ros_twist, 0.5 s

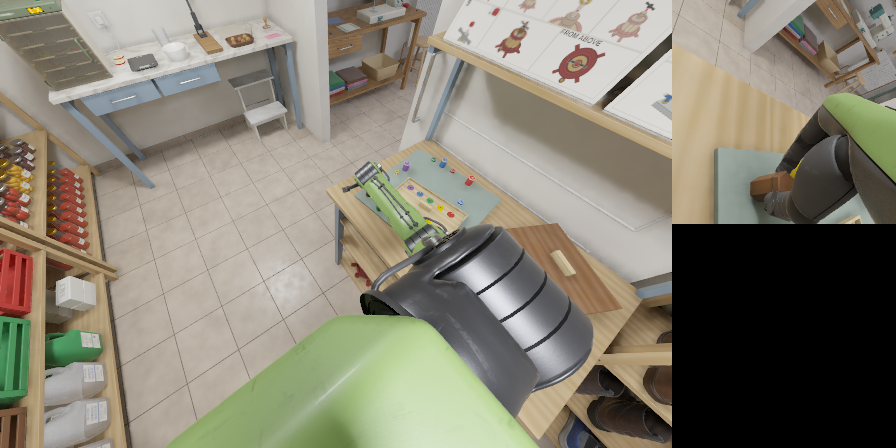R 508 -498 906, -15 -26 -95, 86 -51 0, 8, tips 15 29 124, 15 60 126, 7 44 64, -10 42 57. Base. Camera 106 -41 1599, 43 -31 -85, -59 -81 0

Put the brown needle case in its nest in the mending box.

twist: {linear: {x: 0.000, y: -0.001, z: 0.049}, angular: {x: 0.00, y: 0.00, z: 0.00}}
gripper: {position: 0.000}
thumb: {thumb_x: 0.000, thumb_y: 0.000, thumb_z: 0.000}
index: {index_x: 0.000, index_y: 0.000, index_z: 0.000}
middle: {middle_x: 0.000, middle_y: 0.002, middle_z: -0.001}
ring: {ring_x: 0.000, ring_y: 0.002, ring_z: -0.003}
cmd_vel: {linear: {x: 0.000, y: 0.000}, angular: {z: 0.000}}
